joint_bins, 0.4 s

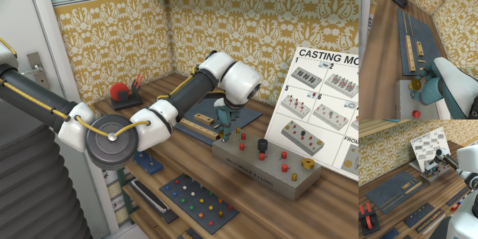R joints 27 48 80 77 -85 -54, 492 -454 77, 1 1 -100, 64 76 2, 13, tips 15 27 124, 15 66 125, 7 44 65, -10 42 58, -22 41 53. Torso joints 332. Base. Camera -99 -854 522, 63 61 -48, 65 -75 -10

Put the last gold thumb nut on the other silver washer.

128 126 125 126 129 125 0 128 128 128 128 128 128 128 128 128 128 128 128 128 128 128 128 128 128 128
